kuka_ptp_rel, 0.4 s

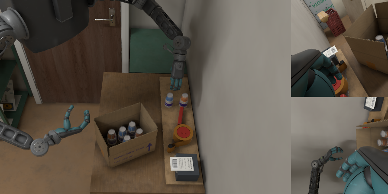R joints -13 49 -27 102 145 -63 11, 299 -134 384, -41 79 45, 65 60 -47, 53, tips 15 13 124, 21 81 126, 4 81 125, -12 81 122. L joints -9 60 -9 100 87 -54 -46, 424 379 268, -8 -5 -100, -66 75 1, 56, tips 15 -12 125, 21 -82 126, 3 -82 126, -13 -82 122. Torso joints 695. Base. Camera 1010 -547 1398, -42 50 -76, 74 68 5

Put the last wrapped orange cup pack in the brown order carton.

R: GRIP(52.8)
L: PTP_REL {A1 4.37, A2 -7.49, A3 -0.07, A4 -19.00, A5 0.85, A6 5.17, A7 -6.30}
L: GRIP(56.0)
